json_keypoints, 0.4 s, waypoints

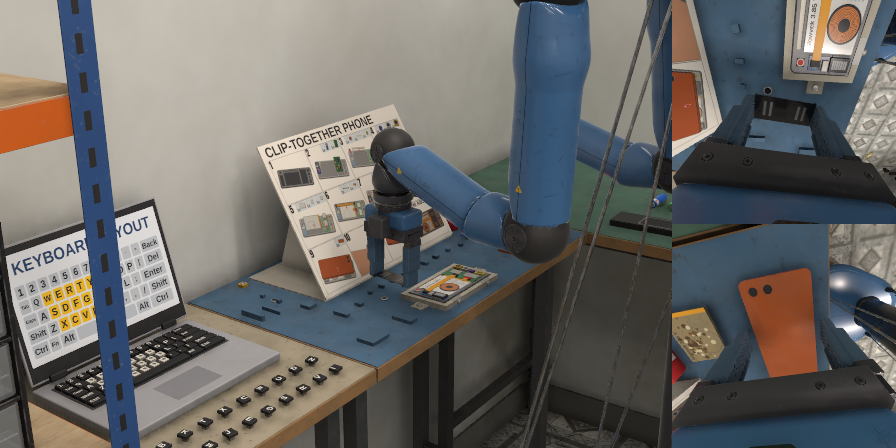R 329 -278 31, 0 0 -100, -100 1 0, 85. L 388 146 59, 0 1 -100, -99 13 0, 70. Base. Camera -528 1428 706, 60 -73 -33, -78 -62 -3
{"right": {"points": [329.2, -278.4, 150.8, 381.5, -278.6, 30.7, 276.4, -278.1, 30.9]}, "left": {"points": [388.4, 145.4, 179.0, 343.9, 152.1, 59.1, 432.9, 140.5, 59.0]}, "base": [0.0, 0.0, 0.000]}

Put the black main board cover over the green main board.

{"right": {"points": [329.4, -278.4, 151.1, 381.7, -278.7, 31.0, 276.6, -278.1, 31.2]}, "left": {"points": [357.2, 38.2, 176.4, 314.4, 40.1, 56.6, 399.1, 36.2, 56.2]}, "base": [-0.1, 0.0, 0.000]}
